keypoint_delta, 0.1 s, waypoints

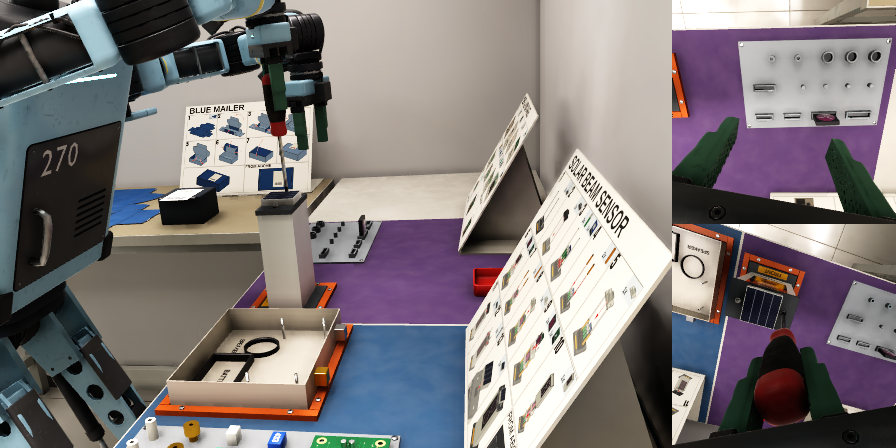R -104 88 1060, 3 100 2, -32 -1 95, 29. L -63 189 1292, 1 100 1, 43 -1 90, 75. Base. Camera 428, -2 28 96, 100 9 0

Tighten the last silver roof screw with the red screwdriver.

R501503502481500522517500470 L500500500501500500500500500 B500500500
